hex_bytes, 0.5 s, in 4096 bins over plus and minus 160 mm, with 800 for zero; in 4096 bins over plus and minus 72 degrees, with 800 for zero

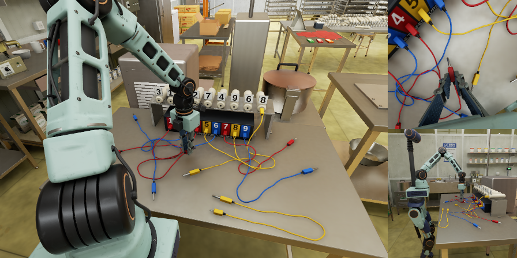R -41 554 600, 2 100 0, 78 -1 -63, 14. Base. Camera 1465, -2 60 80, 100 3 0

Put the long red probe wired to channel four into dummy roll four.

B1098034F83295F6AAFF97FC801800
